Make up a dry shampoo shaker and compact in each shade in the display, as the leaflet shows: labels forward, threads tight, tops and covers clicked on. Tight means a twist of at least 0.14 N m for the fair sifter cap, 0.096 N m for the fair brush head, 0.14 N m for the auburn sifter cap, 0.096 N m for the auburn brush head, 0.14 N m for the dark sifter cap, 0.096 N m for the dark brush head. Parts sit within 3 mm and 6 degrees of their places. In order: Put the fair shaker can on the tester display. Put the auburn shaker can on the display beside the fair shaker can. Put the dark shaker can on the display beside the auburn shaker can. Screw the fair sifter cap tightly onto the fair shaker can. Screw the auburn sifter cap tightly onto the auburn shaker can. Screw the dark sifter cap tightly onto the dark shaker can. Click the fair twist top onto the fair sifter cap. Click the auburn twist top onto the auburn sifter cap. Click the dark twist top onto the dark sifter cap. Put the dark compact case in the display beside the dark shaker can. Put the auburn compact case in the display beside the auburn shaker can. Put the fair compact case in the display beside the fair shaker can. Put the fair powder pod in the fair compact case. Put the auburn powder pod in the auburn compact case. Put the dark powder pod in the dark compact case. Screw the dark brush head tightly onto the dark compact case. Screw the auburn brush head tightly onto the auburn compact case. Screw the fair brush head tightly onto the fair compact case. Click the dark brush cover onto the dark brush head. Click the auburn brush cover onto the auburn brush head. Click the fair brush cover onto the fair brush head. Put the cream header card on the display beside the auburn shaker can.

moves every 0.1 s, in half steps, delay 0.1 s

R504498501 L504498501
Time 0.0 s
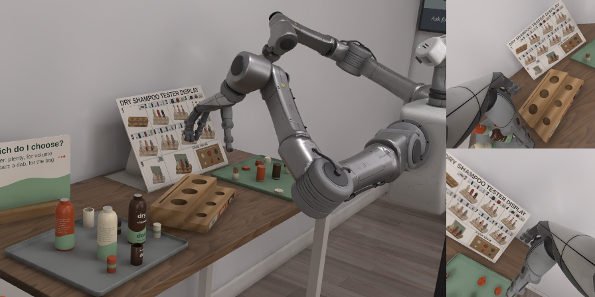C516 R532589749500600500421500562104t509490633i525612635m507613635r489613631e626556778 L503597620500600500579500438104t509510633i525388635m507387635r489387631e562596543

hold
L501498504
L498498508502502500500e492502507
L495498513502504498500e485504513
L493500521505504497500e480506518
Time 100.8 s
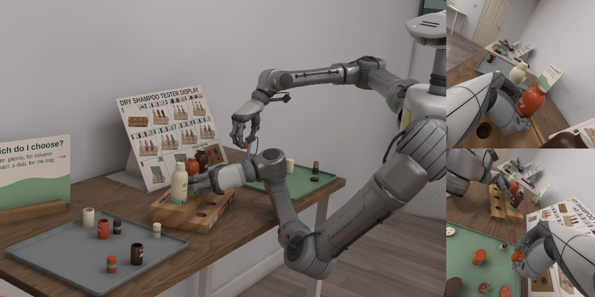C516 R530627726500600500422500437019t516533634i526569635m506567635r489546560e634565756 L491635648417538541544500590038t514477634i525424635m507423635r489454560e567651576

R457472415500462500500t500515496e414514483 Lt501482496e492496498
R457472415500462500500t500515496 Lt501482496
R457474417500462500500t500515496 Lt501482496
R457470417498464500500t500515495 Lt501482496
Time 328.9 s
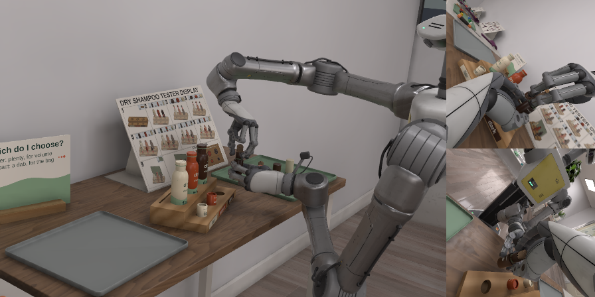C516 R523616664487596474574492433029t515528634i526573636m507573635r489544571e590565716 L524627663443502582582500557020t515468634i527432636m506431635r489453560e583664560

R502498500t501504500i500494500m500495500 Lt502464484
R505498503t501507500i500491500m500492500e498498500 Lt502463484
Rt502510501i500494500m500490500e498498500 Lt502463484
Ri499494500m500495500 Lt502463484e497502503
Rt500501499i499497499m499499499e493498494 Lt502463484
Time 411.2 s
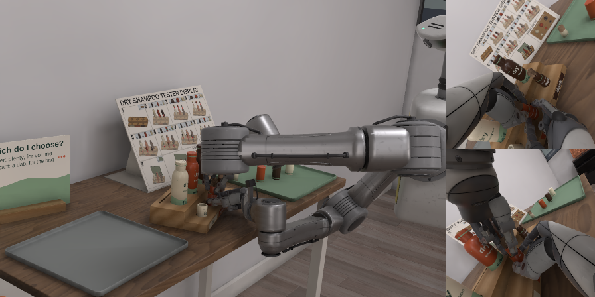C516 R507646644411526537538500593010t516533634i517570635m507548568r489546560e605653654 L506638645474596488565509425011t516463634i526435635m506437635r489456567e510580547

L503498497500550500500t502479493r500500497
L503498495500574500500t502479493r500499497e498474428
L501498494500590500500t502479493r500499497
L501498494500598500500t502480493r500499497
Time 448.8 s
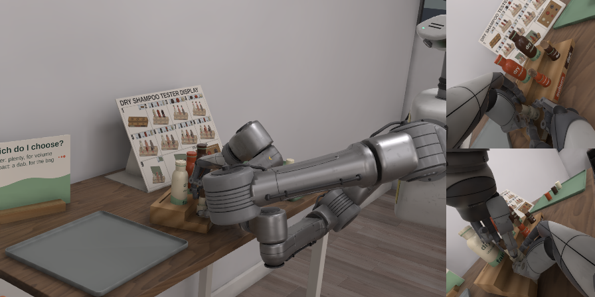C516 R501646622408528526527500596011t516532634i516570635m507549568r489546560e597648645 L500637623474596489565509425028t515472634i526427635m507427635r489457571e514595522

Rt501516495 Lt501491500i500510500m500509500
Rt501515495 Lt501496500i500506500m500506500
Rt501515495 L504500501i500506500m500501500
Rt501515495 Lt500493498i499502499m499502499
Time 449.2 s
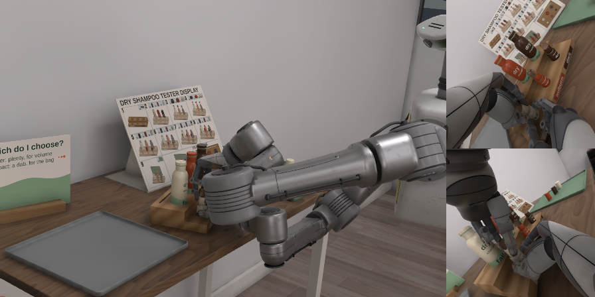C516 R501646622408528526527500596011t516533634i516570635m507549568r489546560e597648645 L500637623474596489565509425016t516466635i526435636m507434635r489457571e514595522

Rt501515496i503485496 Lt501485495i498506497m499506497r500500497
Rt501515496 Lt501485495
Rt501515496 L502498500t501487496r500500497
Rt501515495i502484495 Lt501487496i499507498m500507497r500500497
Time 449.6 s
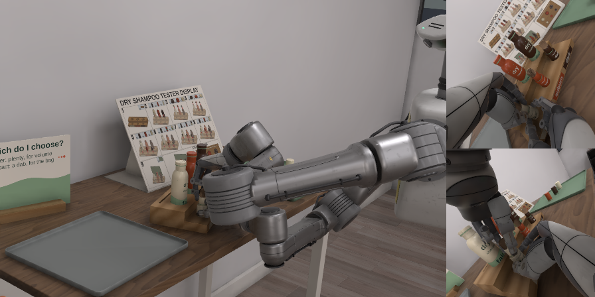C516 R501646622408528526527500596011t516533634i517570635m507549568r489546560e597648645 L500638623474596489565509425013t516464634i525436635m506434635r489456568e514595522

Rt501515495 L502498498500512500500t500487496r500500497
Rt501515495 L502498498500536502500t500487496r500500497
Rt501515495 L503498497500560502500t500486496r500499497e507468442
Rt501515496 L503498495500580500500t501484495i499508497m500509497r500499497
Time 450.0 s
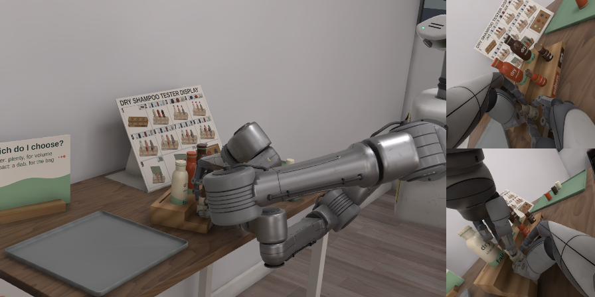C516 R501646622408528526527500596011t516533634i517570635m507549568r489546560e597648645 L500638623472596493552508415013t516464634i525436635m506434635r489456565e515594519

Rt501515496 L502498492500592498500t501481494i499509497m500510496r500499497
Rt501515496 L501500494500596498500t501480493
Rt501515495 L499500496502590498500t501480493i498509497r500499498
R502498502t501515495 L497498497502578498500t501481493
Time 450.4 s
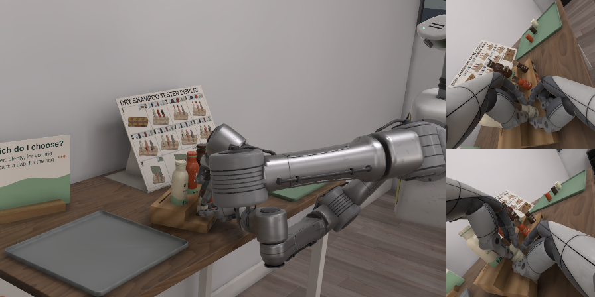C516 R501646622408528526527500596010t516533634i517570635m507549568r489546560e597648645 L500638622473596509490507401012t516464634i526437635m507434635r489455561e516581507

Rt501515495 L495498497502566498500t501481493r500498499
Rt501515496e496498499 L495498497500564498500t500481493e492486529
Rt501515496 L497498497500576500500t500481494
Rt501516496i502485496 L498500500500590498500t500481494
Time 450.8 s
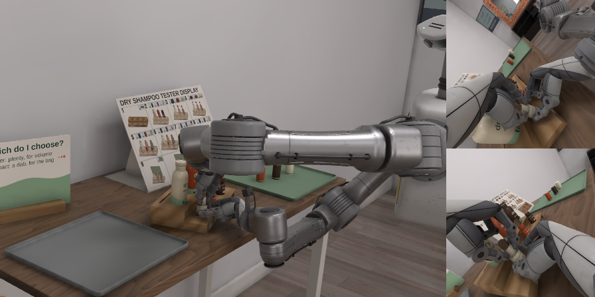C516 R501646622408528526527500596011t516532634i517570635m507549568r489546560e597647645 L499638622481596522444508418012t516463634i526437635m507434635r489453560e515567510

Rt501516495i502486496 L498498502500596498500t500481494
Rt501516495 L499498504498594498500t500481493
Rt501515495 L499498504498584500500t500481493
Rt501515495i502485495 L499498504498566500500t500481493e490508592
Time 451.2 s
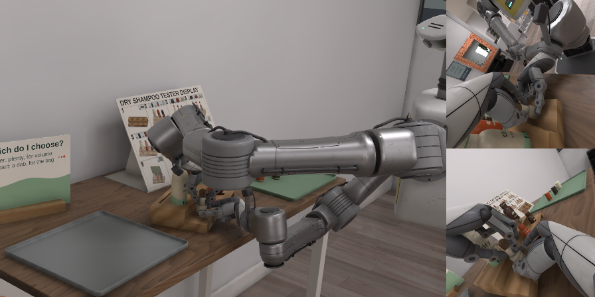C516 R501646622408528526527500596011t516533634i517570635m507549568r489546560e597647645 L499638622499595530405509469012t516463634i526437635m507434635r489453560e511577523

Rt501515495 L502498502498538500500t500481493
Rt501515495 Lt500481493
Rt501515496 Lt500481493
Rt501515496 Lt499485494i498508497m499509496
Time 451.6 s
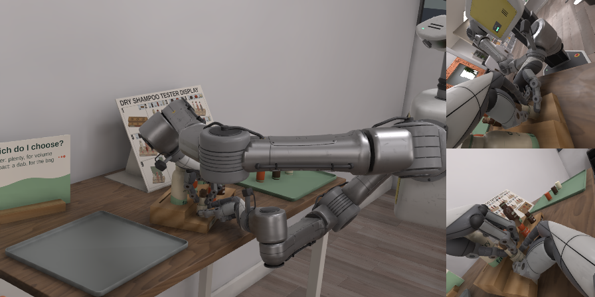C516 R501646622408528526527500596011t516533633i517570635m507549568r489546560e597648645 L499638622506595529401509492012t516463634i526437635m507434635r489453560e510578534

Rt501515496 Lt499491498i499504499m500505498
Rt501515496 Lt500497500i500501500m500502500
Rt501515496 Lt500499500i500499500m501500500
Rt501515496 Lt500500499m500499500
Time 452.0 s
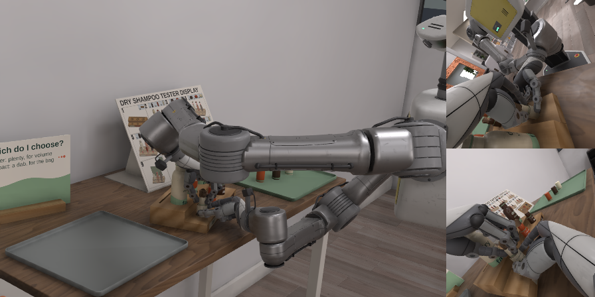C516 R501646622408528526527500596011t516533634i517570635m507549568r489546560e597648645 L499638622506596529401509492014t516465634i526436635m507433636r489453560e510578534

Rt501515495 Lt500500499i500499499
Rt501515495 Lt500501500i500499500m500499500
Rt501515495 Lt500503500i500497500m500496500
Rt501515496 Lt499506500i500492500m500493499r500502504
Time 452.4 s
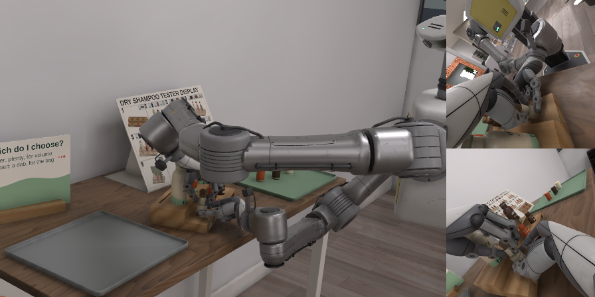C516 R501646622408528526527500596011t516533634i517570635m507549568r489546560e597648645 L499638622506596529401509492017t516466634i526434635m507432636r489453560e510578534

Rt501515496 L504498501500494500500i500493500m500495500r500501505
Rt501515496 L504498499500472500500m500498500r500501506
Rt501516496 L506498499500448500500r500501506
Rt501516496 L507496497500424500500r500501505
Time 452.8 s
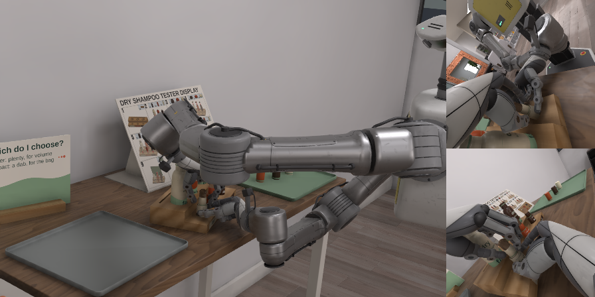C516 R501646622408528526527500596011t516532634i517570635m507549568r489546560e597648645 L499638622502596529403509479029t515471634i526427635m507426635r489455566e510578532

Rt501516495 L508496500500410502500r500502504e515468407
Rt501516495 L508498500500404502500
Rt501516495 L507496504502406500500e515436442
Rt501515495 L507494504504418501500e513438462
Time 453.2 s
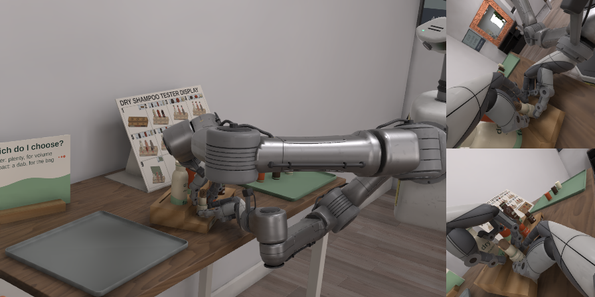C516 R501646622408528526527500596011t516533634i517570635m507549568r489546560e596649645 L499638622484596522434507425029t515472634i526427635m507427635r489457571e513572515

Rt501515495 L511494505504434501500e509470477
Rt501515495 L515500505504442499500e507548471
Rt501515496e498498498 L511500507502432500500e508604475
Rt501516496 L505498505502414502500
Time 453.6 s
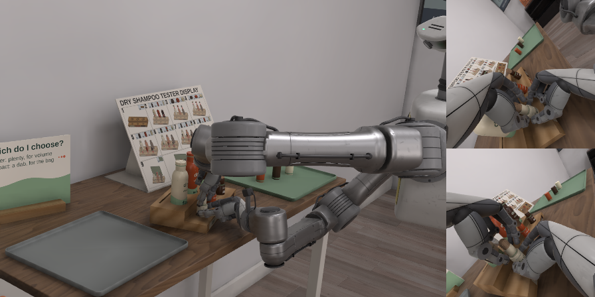C516 R501646623408528526527500596011t516532634i517570635m507549568r489546560e597648645 L500638623476596513477507403029t515472634i526427635m507427635r489457571e515567508

Rt501516496 L503498507503404503500
Rt501515495 L500494510503402503500
Rt501516495 L500496510501412504500
Rt501516495 L502496509499426504500
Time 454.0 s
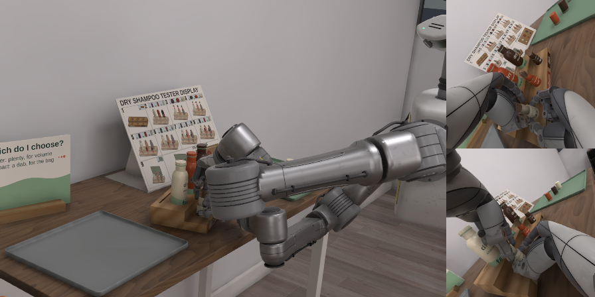C516 R501646622408528526527500596011t516532634i517570635m507549568r489546560e597648645 L500638623473596496542508410029t515472634i526427635m507427635r489457571e515588512

Rt501516495 L503496505499454504500
Rt501515495 L502498500499480504500
Rt501515495 L502498498
Rt501515496
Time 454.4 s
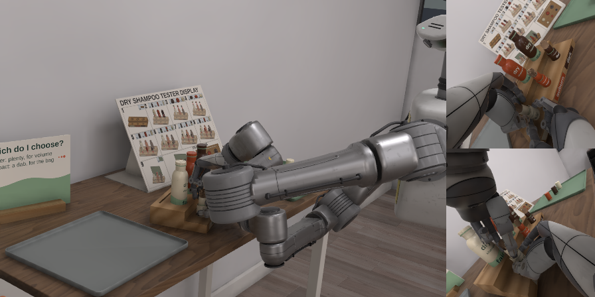C516 R501646622408528526527500596011t516532634i517570635m507549568r489546560e597648645 L499637623474596489565509425029t515472634i526427635m507427635r489457571e514594522

Rt501516496 Lm500501500
Rt501516496 Lt500497500i500504500m500504500
Rt501516495 L502500500t501493500i500507500m500508500
Rt501516495 L502500498t501491500i500510500m500510500
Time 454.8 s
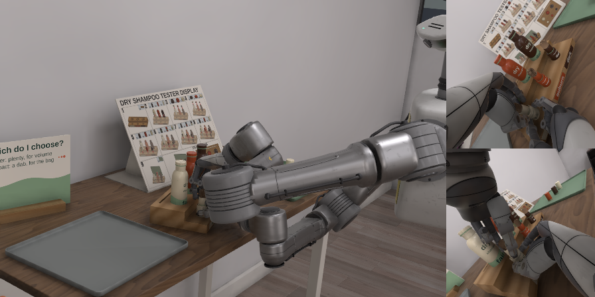C516 R501646622408528526527500596011t516532634i517570635m507549568r489546560e597648645 L500637623474596489565509425025t515470634i526429635m507429635r489457571e514595522

Rt501516495 Lt501491500i500504500m500505500
Rt501515495 Lt500503500i500505500m500500499
Rt501515495 Lt500496498i499502499m500504498
Rt501516495 Lt501488496i498506498m499508497r500499497
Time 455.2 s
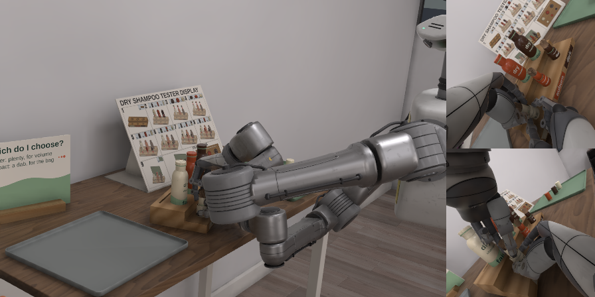C516 R501646622408528526527500596011t516532634i517570635m507549568r489546560e597648645 L500638623474596489565509425016t516467634i526435636m507434635r489457571e514595522

Rt502516495 Lt502483495i498506498m499509497r500500497
Rt502516495 Lt501485496m499507498r500500497
Rt502516495 L502496500500502500500t501486496r500500497
Rt501516496 L502498500500520500500t501487496m500507497r500500497e501484478
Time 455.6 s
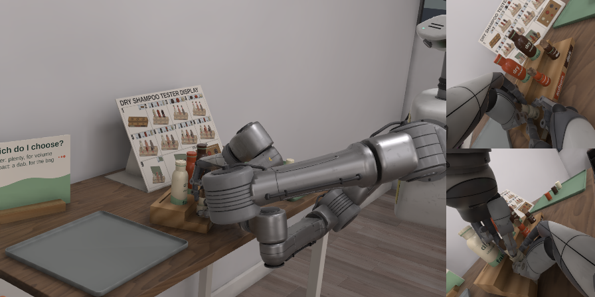C516 R501646622408528526527500596011t516532634i517570635m507549568r489546560e597648645 L500638623474596489565509425013t516465634i525436635m506436635r489457568e514595522

Rt502516496 L504498499500546500500t501487496r500500497
Rt502516496 L505498495500570500500t501485495i499508497m500508496r500499497
Rt502516495 L504498493500586500500t501483494i499509497m500509496r500499497
Rt501515495i502485496 L502500492500594498500t501481494m500510496r500499497
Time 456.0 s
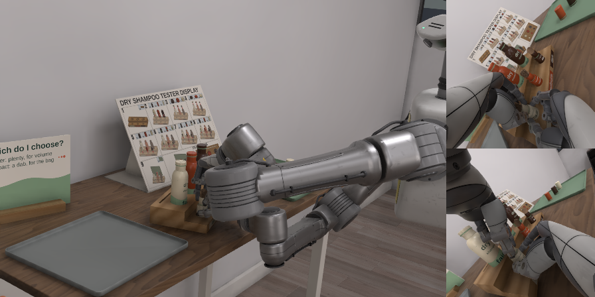C516 R501646622408528526527500596011t516533634i517570635m507549568r489546560e597647645 L500638623471596498534508406012t516465634i525436635m506436635r489456564e515590514

Rt501516495 L501500494500596498500t501481494r500499498
Rt501515495 L499498496502584498500t501481494i498509497r500499498
Rt501515495 L497498497502570498500t501481494r500499499
Rt501515495 L495498497500562498500t501482494r500499499e492450525
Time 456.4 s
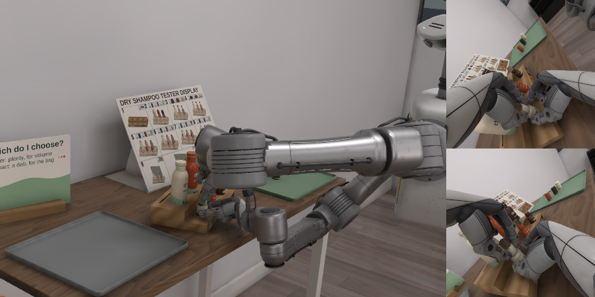C516 R501646622408528526527500596011t516532634i517570635m507549568r489546560e597647645 L500638622475596515471508405012t516464634i526436635m507436635r489455561e516572507

Rt502516495 L497498497500566498500t500482493e490522526
Rt502517495 L498500498500580498500t500482493e488566536
Rt502517495i502487496 L498500498500590498500t500482493
Rt502517495 L498498502498596498500t500482494
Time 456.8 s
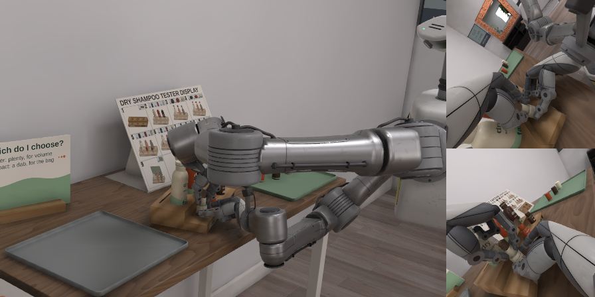C516 R501646622408528526527500596011t515532634i517569635m507549568r489546560e597648645 L499638622486595526428508431012t516464633i525436635m507436635r489454560e514572512

Rt502517495 L497498503498592500500t500482494
Rt502517495 L499498504498580500500t500482494e488516600
Rt502517495 L502498502498558500500t500482494
Rt502517495 L502498500498530500500t500482494m499510495
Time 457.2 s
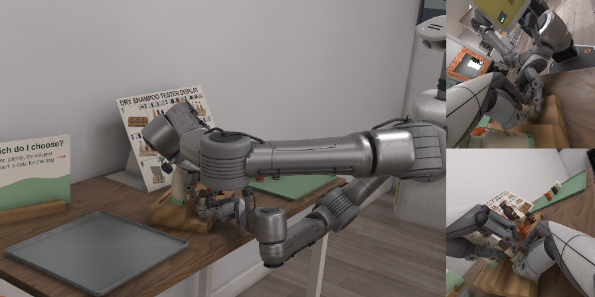C516 R501646623408528526527500596011t516532634i517569635m507549568r489546560e597648645 L499638622504595530402509484012t516464633i525436635m507436636r489454560e511580529

Rt502516495 Lt500482494
Rt502516495 Lt499484495i499508497m499509496
Rt502516495 Lt499488496i499506497m500507497
Rt502516495i502486496 Lt499493498i499503499m500504498
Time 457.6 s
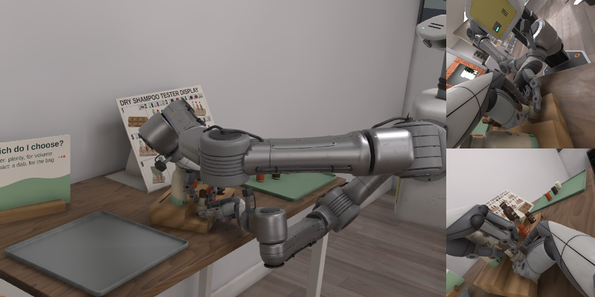C516 R501646622408528526527500596011t516532634i517570635m507549568r489546560e597648644 L499638622506595529401509492012t516464634i526436635m506436635r489454560e510580534

Rt502516495 Lt500499500i499500500m500501500
Rt502516495 Lt500501500m500499500
Rt502516495 Li500499500
Rt502516495 Lm500499500
